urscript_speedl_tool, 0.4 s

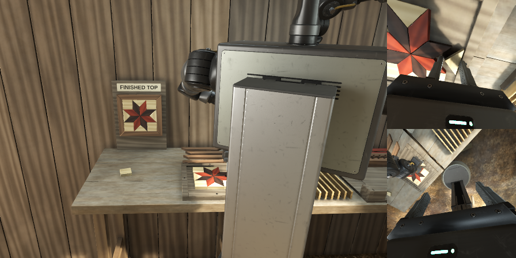R 368 201 925, 0 100 0, 89 0 -46, 110. L 190 617 1087, -3 100 0, 100 3 6, 38. Base. Camera 654, 1 35 94, 100 -2 0

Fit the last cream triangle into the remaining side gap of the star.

speedl(in_tool([0.000, 0.000, 0.000, 0.00, 0.00, 0.00]), a=5) # right
rq_move(0) # right
speedl(in_tool([0.000, -0.004, -0.010, 0.40, 0.01, 0.00]), a=5) # left
rq_move(166) # left
set_base([0.000, 0.000, 0.000])
